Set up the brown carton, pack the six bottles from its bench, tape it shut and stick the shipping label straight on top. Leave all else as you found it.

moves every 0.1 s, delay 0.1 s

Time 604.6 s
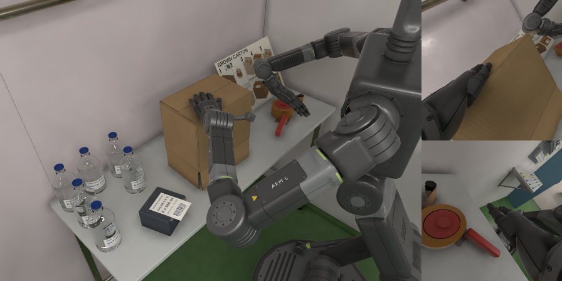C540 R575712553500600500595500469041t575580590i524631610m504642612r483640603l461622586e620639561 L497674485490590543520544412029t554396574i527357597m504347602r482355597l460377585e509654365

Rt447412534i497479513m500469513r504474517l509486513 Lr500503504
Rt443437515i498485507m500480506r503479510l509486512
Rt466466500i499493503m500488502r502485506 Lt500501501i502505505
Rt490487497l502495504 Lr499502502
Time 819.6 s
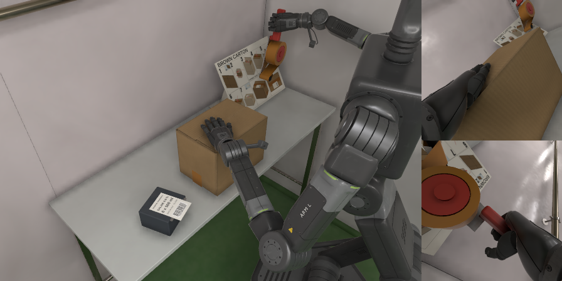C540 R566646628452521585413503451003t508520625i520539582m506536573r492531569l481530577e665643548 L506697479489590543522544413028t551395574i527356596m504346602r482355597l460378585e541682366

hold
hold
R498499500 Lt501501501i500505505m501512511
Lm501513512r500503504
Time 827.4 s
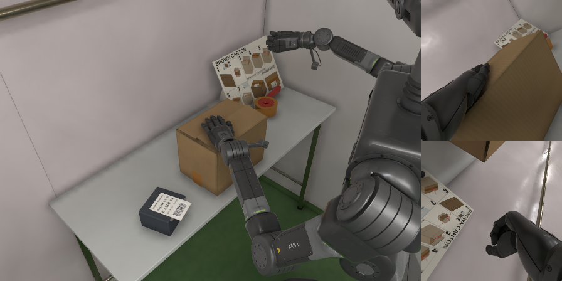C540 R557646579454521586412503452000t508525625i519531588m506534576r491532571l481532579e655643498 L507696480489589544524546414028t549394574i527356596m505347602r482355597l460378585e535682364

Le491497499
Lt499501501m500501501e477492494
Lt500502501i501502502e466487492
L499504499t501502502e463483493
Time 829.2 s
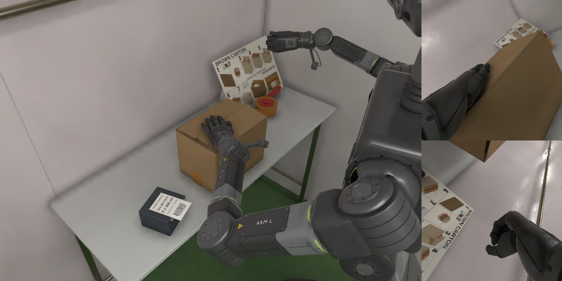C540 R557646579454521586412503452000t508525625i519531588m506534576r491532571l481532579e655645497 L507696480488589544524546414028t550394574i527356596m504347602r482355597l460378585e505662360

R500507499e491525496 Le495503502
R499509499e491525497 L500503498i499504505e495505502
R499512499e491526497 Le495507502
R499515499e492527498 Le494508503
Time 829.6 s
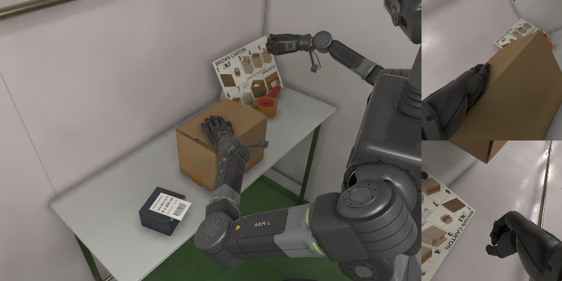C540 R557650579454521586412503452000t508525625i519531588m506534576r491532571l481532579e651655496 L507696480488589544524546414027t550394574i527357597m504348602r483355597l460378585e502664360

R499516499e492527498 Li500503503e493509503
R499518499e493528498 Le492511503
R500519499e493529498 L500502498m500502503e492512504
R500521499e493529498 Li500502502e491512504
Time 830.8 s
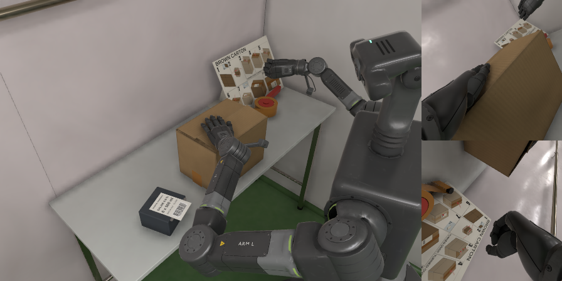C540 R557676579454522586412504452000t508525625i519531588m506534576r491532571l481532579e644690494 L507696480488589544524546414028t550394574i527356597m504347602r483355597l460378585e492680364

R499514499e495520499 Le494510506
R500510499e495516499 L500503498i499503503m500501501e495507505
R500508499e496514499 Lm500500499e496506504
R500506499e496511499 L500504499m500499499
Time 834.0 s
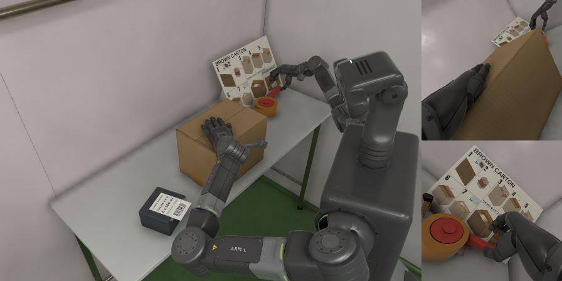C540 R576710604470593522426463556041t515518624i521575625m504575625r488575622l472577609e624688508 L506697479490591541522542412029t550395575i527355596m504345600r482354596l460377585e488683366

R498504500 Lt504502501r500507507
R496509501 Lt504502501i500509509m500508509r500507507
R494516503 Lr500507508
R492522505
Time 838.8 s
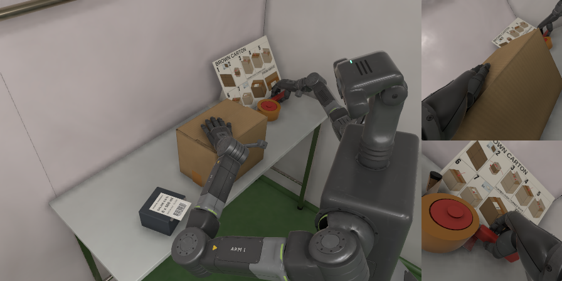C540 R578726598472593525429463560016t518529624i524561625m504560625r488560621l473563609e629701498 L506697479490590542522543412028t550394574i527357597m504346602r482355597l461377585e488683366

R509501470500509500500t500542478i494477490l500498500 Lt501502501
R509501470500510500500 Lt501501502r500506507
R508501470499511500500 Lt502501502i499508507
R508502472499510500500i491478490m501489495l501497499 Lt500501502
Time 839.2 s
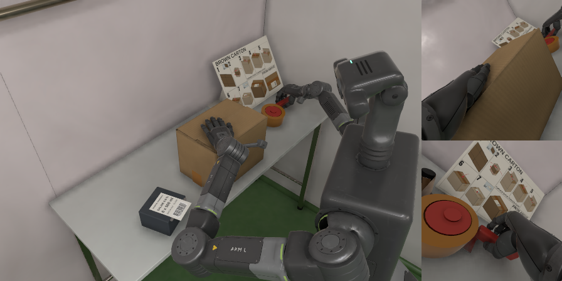C540 R582726586475593529438462569016t518529624i529560625m504560625r488561621l473563609e636710485 L506697479490590542522543412028t550395574i527357597m505346602r482355597l461377585e488683366

R507502474500509500500 Lr500505505
R505502480500507500500
R503502486499504500500i490478489l502498500 Lt499500501
R501502493499502500500 Lr501506506
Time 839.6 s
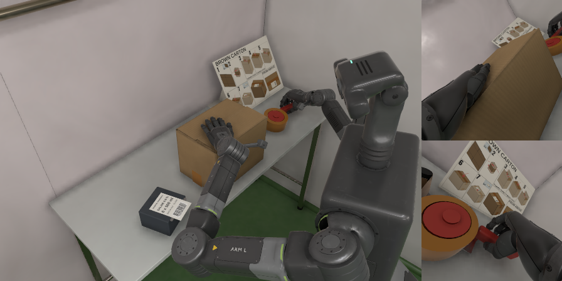C540 R585726577479593531447462576016t517529624i529559625m504560625r488561621l473563609e638715477 L506697479490590541522543412028t550395574i526357597m504346602r482355597l461377585e488683366

Ri492476488 Li500507508
hold
hold
Rt503532487i499481492m501491496r500495498 Lr501506506
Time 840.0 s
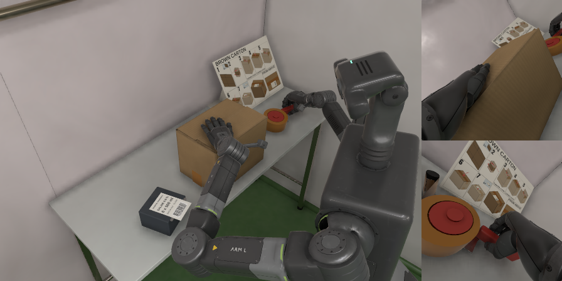C540 R585726576479593530448463577016t514530624i520561625m504561625r488561621l474563609e638715476 L506697479490590541522543412028t550394574i526357597m504346602r482355597l461377585e488683366

R499500500501500500500t501512497i501493498m500497499r500498499l500499500
Rt501499500i501500500m500501500r500501500l500501500 Lt500501502m501512511
Rt500499500i501501500m500501500r500502500l500502500
Rt500499500i500501500m500502500r500502500l500503500
Rt500499500i500502500m500502500r500503500l500503500 Lt501501501
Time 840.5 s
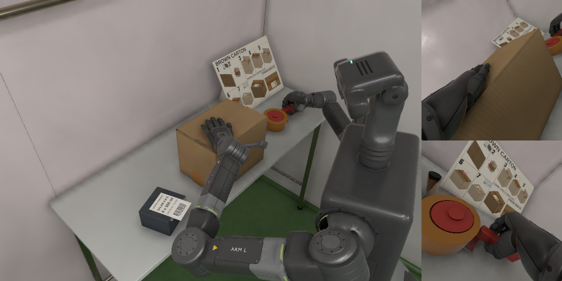C540 R585727576479593531448463577021t514527624i521564626m504563625r487562621l474564609e638716476 L506697479490590542522543412028t550394575i526357597m504347602r482355597l461377585e488683366

Rt500496499i500505499m500505499r500506500l500506500 Lt502502501r501506506
Rt501491499i500511499m500510499r500511500l500511500 Lm501512511
Rt501487500i500514500m500515500r500514500l499514500 Lt501501502
Rr500512500l499511500 Lt500500502i500507507m501512512r501506507
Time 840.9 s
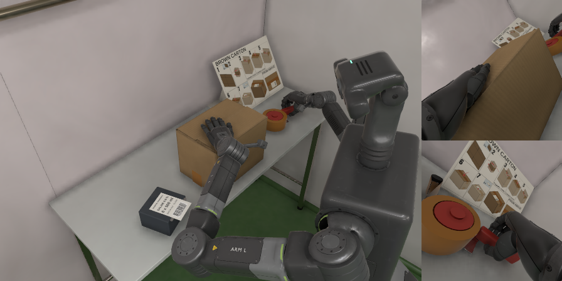C540 R585726576479593531448463577036t515520624i521572625m504571625r487572622l474574610e638716476 L506697479490590542522543412028t550395574i527357597m505347602r483356598l461377585e488683366

Rt500495500
Rt500499500 Lt502502501r501506506
Ri500501500 Lt500501501m501511511
Lt501502501r500506506
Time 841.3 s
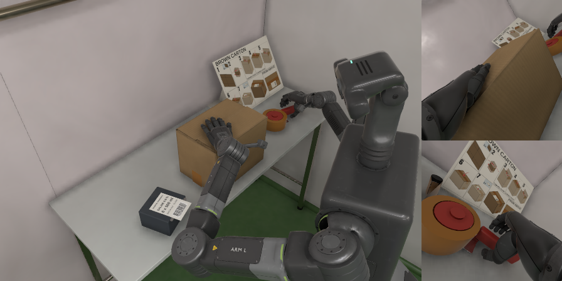C540 R585726576479593531448462577052t515513624i521580625m504580625r487581621l473582610e638716476 L506697479490590542522543412028t550394575i527357597m505347602r483356598l461377585e488683366

Lt502501501m500511511
hold
Lr500505506
Lt502502501i500506506
Lt503502501
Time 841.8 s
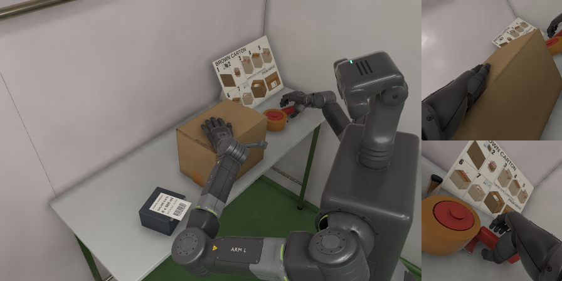C540 R585726576479593531448462577052t515513624i521580625m504580625r487581621l473582610e638716476 L506697479490590542522543412028t550394574i527357597m504347602r482355598l461377585e488683366

Lt503502501r500505505
Lt502501501r500506506
R498500500 Lt501501501
Lr500505505
R498500500 Lt500500501
Lm500512511
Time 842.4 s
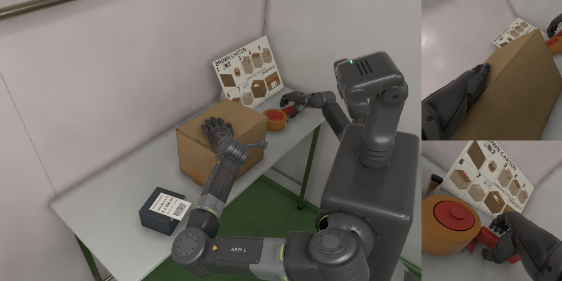C540 R585727576479593531448462577052t515513624i521580625m504580625r487581621l473582610e638716476 L506697479490590542522543412028t550395574i527357597m504346602r482355597l461377585e488683366

Lt499500502
R499499500 Lt501501502
R500500500498500499500 Lt501502501
R500500501496500497500 Lt503503501
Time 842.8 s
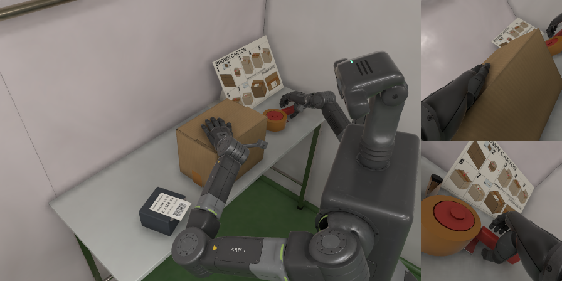C540 R585727576479593531448462577052t515513624i521580625m504580625r487581621l473582610e638716476 L506697479490590542522543412028t551394574i526357597m504347602r482355597l461377585e488683366

R501501502493500495500 Lt502502501
R503502504489500492500 Lt502501502
R504503504486501491500 Lt502501502
R504503504486501490500 Lt500501502
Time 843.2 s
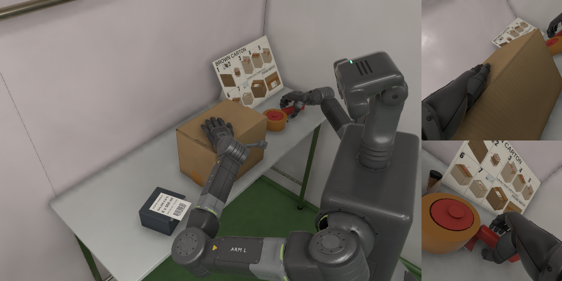C540 R587728577487597519445477581052t515513624i521580625m504580625r487581621l473582610e638710484 L506697479490590542522543412028t551395575i527357597m504347602r482355597l461377585e488683366

R504505503487501491500 Lt503502501
R504506503489501492500 Lr501505506
R502507502493500495500
R500507501
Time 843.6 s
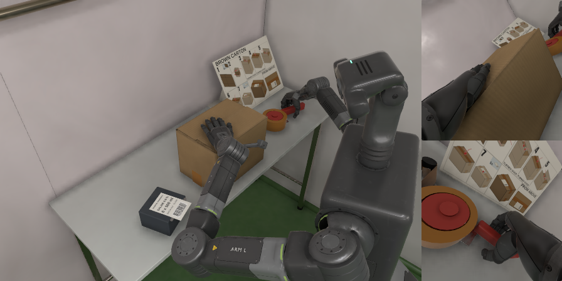C540 R589731578499600502445498584052t515513624i521580625m504580625r487581621l473582610e637704491 L506697479490590542522543412028t551395574i527357597m505347602r483355597l461377585e488683366

R499505500 Li500505506m500511512r500505505
hold
Lt502502501
Rt500501501 Lm500513512
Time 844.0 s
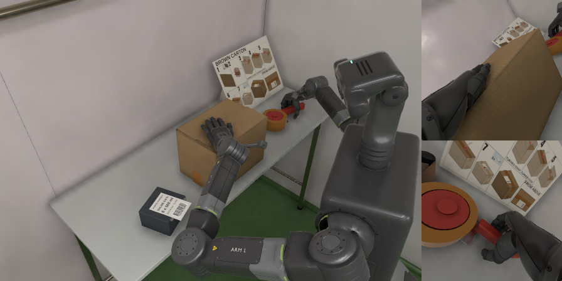C540 R589732578500600501445499583052t515513624i521580625m504580625r487581621l473582610e637704492 L506697479490590542522543412029t551395574i527356597m505346602r483355597l461377585e488683366

Lt501501502m500514513
Rt500505500i500495500m500495500r500495500l500497500 Lt503502502m500513512
Lt501501502m500511511
Rt500505500i500495500m500495500r500495500l500497500 Lt499501501m500512511
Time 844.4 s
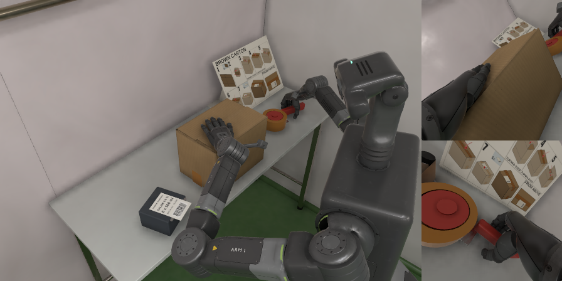C540 R589732578500600500445500583049t515514624i521578625m504577625r487578622l473580610e636704492 L506697479490590542522543412029t551395574i527356597m504347602r483355597l461377585e488683366

Rt500505500i500495500m500495500r500495500l500497500 Lt499500501
Ri500495500m500495500r500495500l500497500 Li500505505
Rt500505500i500495500m500495500r500495500l500497500
Rt500505500i500494500m500495500r500495500l500497500 Lt500501501
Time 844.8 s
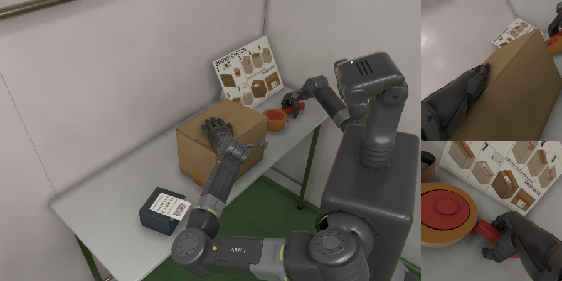C540 R589732578500600500445500583041t515516624i521574626m504571625r487572622l473577610e636704492 L507697479490590542522543412028t550395574i526356597m504347602r482355597l461377585e488683366

Rt500506500i500494500m500495500r500495500l500497500
Rt500506500i500494500m500495500r500495500l500496500
Rt500507500i500494500m500495500r500495500l500496500
Rt500507499i500494499m500495500r500495500l500496500 Li501505505
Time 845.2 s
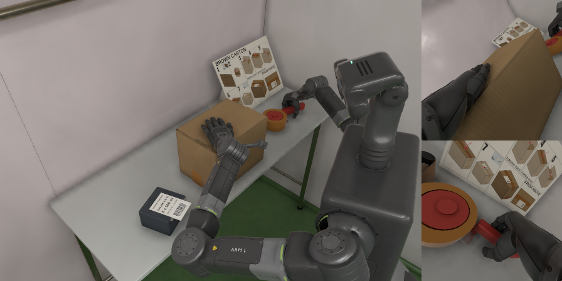C540 R589731578500600500445500583034t515517625i521568626m504565625r487566622l473573610e636704492 L506697479490590541522543412028t550395574i526356597m504346602r482355597l461377585e488683366

Rt500508499i500493499m500495500r500495500l500495500 Lt501501502r500506506
Rm501500500r500495500l500495500
R499504499500500500500t500507500i500496500m500502500r500495500l500494500 Lt500501502m501512512
Rt500507500i500501500m500502500r500495500l500494500 Li501505506
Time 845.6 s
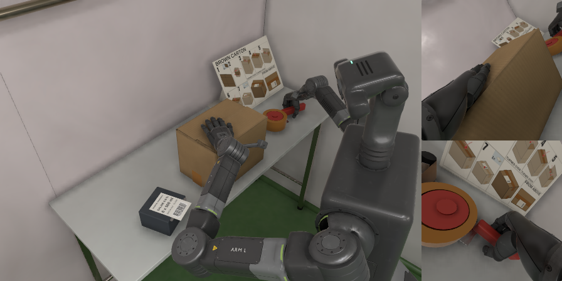C540 R589732578500600500445500583025t515521624i521561625m504561625r487559622l472566610e637704492 L506697479490590541522543412028t551395574i527357596m504347602r482355597l461377585e488683366

Rt500507500r500495500l500494500
Rt500509499r500495500l500494500
Rt500509499r500500499l500494500
Rt500510499l500494500 Li501505505r501505506
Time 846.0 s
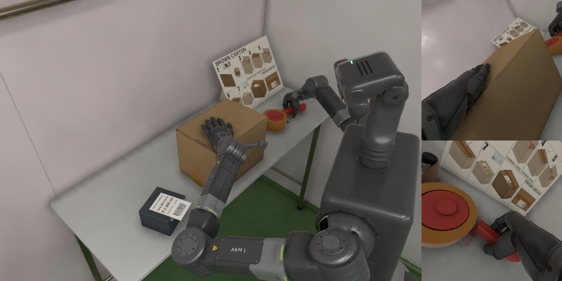C540 R589731578500600500445500583023t515524625i521562625m504562625r487554622l472558610e637704492 L506697479490590541522543412029t550395574i527356597m504346602r482355597l461377585e488683366

Rt502520495i500493498m500496498r500503500l500502500
Rt504536486i499484494m500491496r501500500
Rt506545477i499478491m501488495r501495498
Rt505536481i499479491l501499499 Li501506505
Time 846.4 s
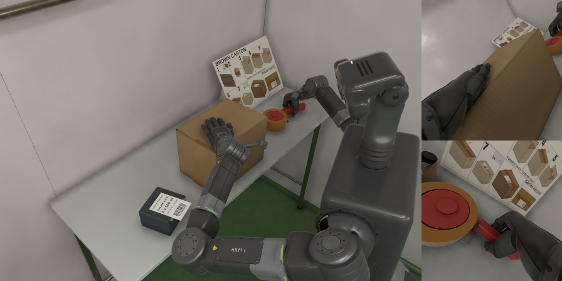C540 R589732578500600500445500583003t516538622i521558624m504556622r488557622l472561610e636704492 L506697479490590541522543412029t550395574i527356597m504346602r482355597l461377585e488683366

Rt503528485i498480492r500496498l502491497 Lm501513512
Ri496480491m500496499r500498499l501497499 Li501506506r500505505
Rt503520489i495480491m500496499l500499500 Li500504505
Rt504521488m500495499 Lr500505505
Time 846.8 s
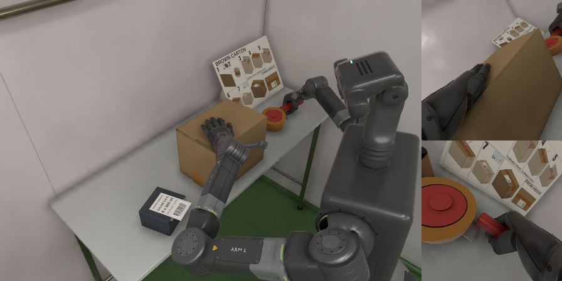C540 R589732578500600500445500584000t516550617i524553623m505550621r488552619l473556608e636704492 L506697479490590542522543412028t551395574i527357597m505347602r482355597l461377585e488683366

Rt498492507i497492499m501487490r502486491l505487494 Lt500500501i500505506
Rt500494506i498491499m501485489r502485490
Rt501493505m501485488r502486489l505490495 Lt500501501m500513513
Rt500488505i499487495m501486488r502487488 Lt500501501
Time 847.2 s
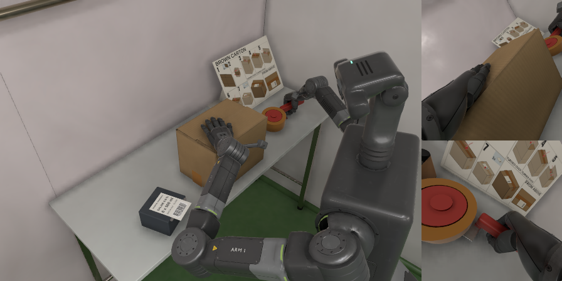C540 R589732578500600500445500583000t515546622i520553625m504545618r490540612l476547604e637704492 L506697479490590542522543412028t551394574i527356597m505347602r482355597l461377585e488683366

Rt498486504i501487494m500487487r502488487l502497498 Lt500501501
Rt497485503i502491496m500488487r501490487l503495497 Lt501501501
Rt497489501i502497498m500492489r501492488l503494496
Rt497495498i502502499m500494490r501492486l504494495 Lt500501501
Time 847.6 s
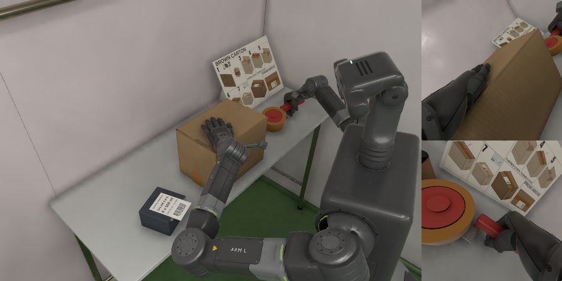C540 R589731578500600501445499583000t516534627i521546622m505531607r491526596l478541601e636704492 L506697479490590542522543412028t550395574i527357597m504346602r482355597l461377585e488683366

Rt499507497i499504501m500495491r501498492
Rt499511495i499504501m500496491r500499493 Lt501501501
Rt499515496r500501495
Rt499516495m501497491r500500494
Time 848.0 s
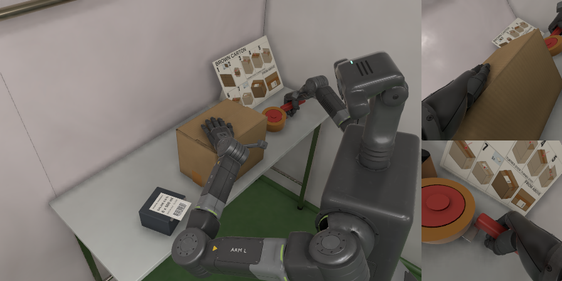C540 R589732578500600500445500583000t517538624i521550623m505529601r492523587l480536597e637704492 L507697479490590542522543412028t550395574i527357597m504346602r482355597l461377585e488683366

Rt498514497i500499500m501497492r500500494
Rt498487500i499490495m501500494r500501495l503498495 Lm501513512
Rt497473502i499487494m500497492r499501494l504494493
Rt497469502i499487493m500497491r499501494
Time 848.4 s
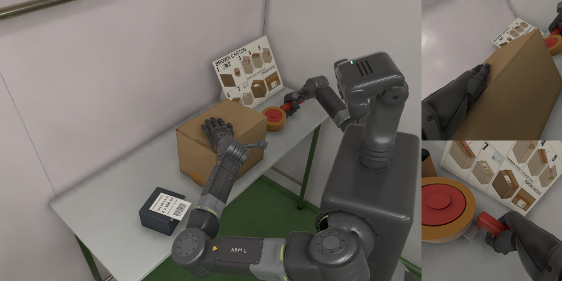C540 R589732578500600500445500583000t518539623i520550622m505529596r492524580l481535595e636704492 L506697479490590542522543412028t550395574i527357597m504347602r482355597l461377585e488683366

Rt496465500i500491494m500499492r499501494l503497496 Lr501505506
Ri500495496m500500494r500501494 Li500505505
Rt497479497i499496495m500501494r500502495 Lt500501502
Rt493486498m500502495r500502495l503499498 Lr501505505
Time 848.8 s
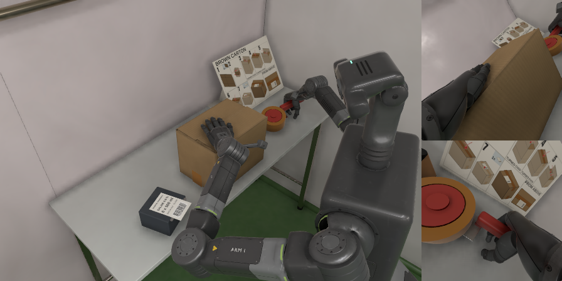C540 R589732578500600500445500583012t514505624i520538615m505527585r492525575l481531591e636704492 L506697479490590542522543412028t550395574i527357597m504347602r482355598l461377585e488684366

Rt489493498m500502495r500502495 Lr501506505
Lr500504504
Rt498514502i500499499m500502495r500502495 Li499505505r500505505
Rt503516503i500498498m500502495
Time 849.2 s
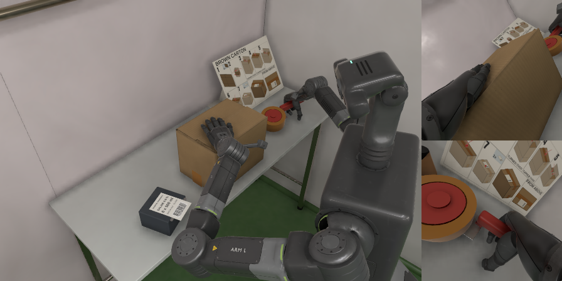C540 R589733578501600500445501583022t505495622i519536612m505529580r492526574l481531591e637704492 L506697479490590542522543412028t550395574i527357597m504347602r482355597l461377585e488684366

Rt506518503i500497497m501502494
Rt508518502m501501493 Li500505506r501505505
Rt507518501i500498496m500502494r499502495l503500496
Rt507516500i499497495m500501494l503499495 Lr501505506
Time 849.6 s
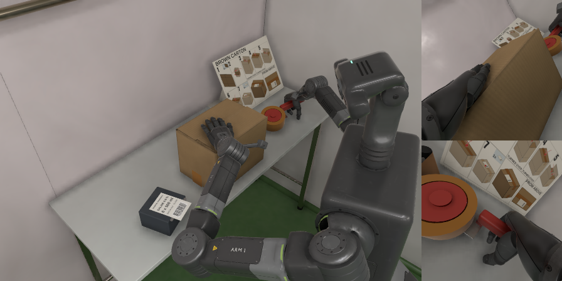C540 R590732578502600500445501583012t508506624i520536610m506530578r492527573l481531590e637704492 L507697479490590542522543412028t550395574i527357597m504347602r482355597l461377585e488683366

Rt507512499 Li500505505
Rt506505499
Rt504495499i500498499l502500498 Lr501505505
Rt503491500 Lt500500501
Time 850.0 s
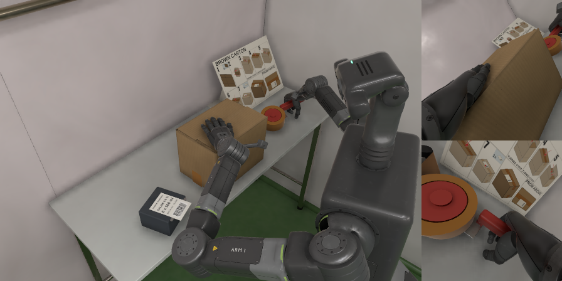C540 R590732578502600500445501583006t512512624i519535607m506531577r491527572l481531587e637704492 L507697479490590542522543412028t550395574i527357597m504347602r482355598l461377585e488683366

Rt503493500i500499500r500501495 Lm501512512
Lt501501501
hold
Lt499500501
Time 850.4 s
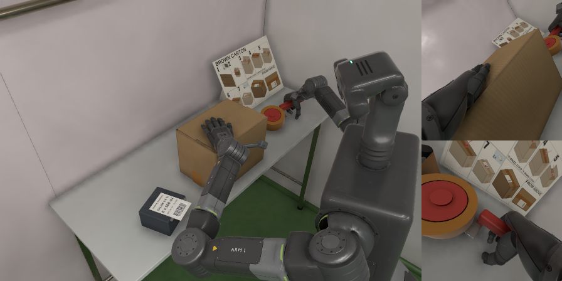C540 R589732578502600500445501583011t512507623i520536608m506531577r492527572l481531586e636704492 L506697479490590542522543412028t550395574i527357597m504346602r483355597l461377585e488684365

Lt498500501
hold
Lt499501501
Rt494498501i500496494m499502495r499502494l503498493 Lt499500501
Rt491500500
Rt489502499i500497496 Lm501513512
Rt490504498i500499499l503499498 Lt499501502
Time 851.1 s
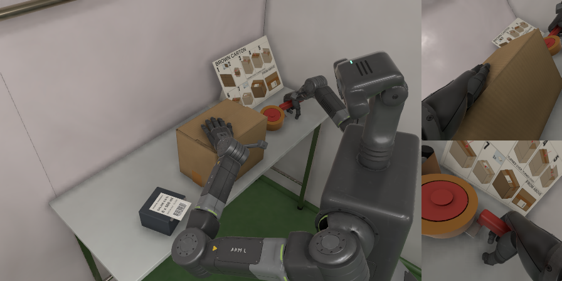C540 R589732578502600500445501583011t507506623i520534604m505531577r491528571l481529581e636704492 L506697479490590542522543412028t550394574i527357597m504346602r482355597l461377585e488684366

Rt494505498m500501494 Lt500501502
Rt498505499l503500499
Rt501506499 Lt502502502
hold
hold
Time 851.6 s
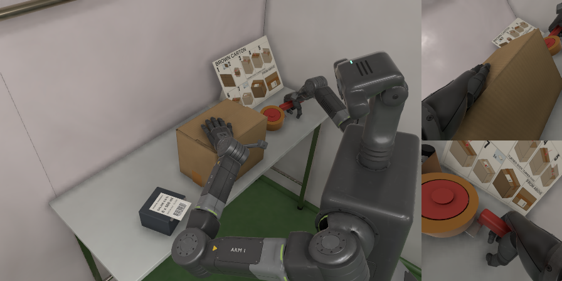C540 R589732578502600500445501583008t502510621i520535605m505531576r491528571l481530582e637704492 L506697479490590542522543412028t550395574i527357597m504347602r483355597l461377585e488683366

Lt500501501
Li500504505
Lr500504505
Lt500500501
Rt500498500i499496493m500502494r500502494l503499493 Lt499500501i500504504
Rt499496500l503498492 Li500503504r500504504
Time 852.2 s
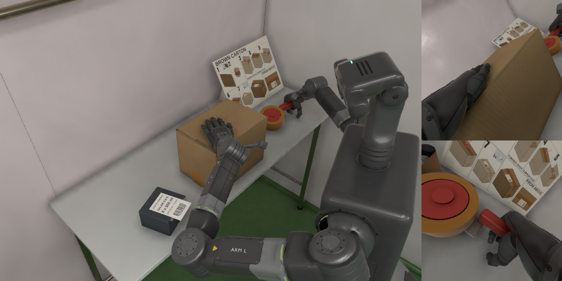C540 R589732578501600500445501583008t502510621i520534603m505532576r491528571l481530580e637704492 L507697479490590542522543412028t550394574i527356597m504347602r482355597l461377585e488684366

Li500504504
Rt499496501i500498499l504499495 Lt499501502i500505505
Li500506506r500505505
Li500505505
